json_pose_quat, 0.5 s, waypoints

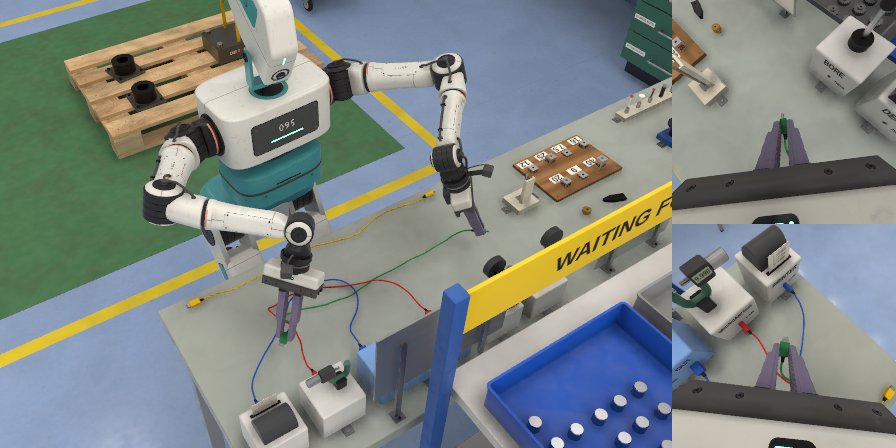R 568 -290 101, 23 -35 -91, -84 -54 0, 17. L 576 309 83, 27 32 -91, 76 -65 0, 11. Base. Camera 1410 -738 1412, -57 40 -71, 59 81 -1
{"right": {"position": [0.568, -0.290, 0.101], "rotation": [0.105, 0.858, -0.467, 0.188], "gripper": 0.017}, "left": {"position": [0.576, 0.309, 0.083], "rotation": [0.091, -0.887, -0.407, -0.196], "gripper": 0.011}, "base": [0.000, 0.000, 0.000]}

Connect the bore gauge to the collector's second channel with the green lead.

{"right": {"position": [0.604, -0.110, 0.093], "rotation": [0.045, 0.955, -0.204, 0.212], "gripper": 0.000}, "left": {"position": [0.618, 0.316, 0.091], "rotation": [0.029, -0.967, -0.137, -0.214], "gripper": 0.000}}
